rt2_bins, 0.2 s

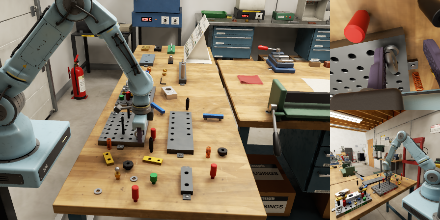R 496 107 37, 1 0 -100, -2 -100 0, 47. Base. Camera 617 -812 600, -4 89 -45, 100 5 2

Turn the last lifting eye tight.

0 129 118 128 128 128 128 88 128 128 128
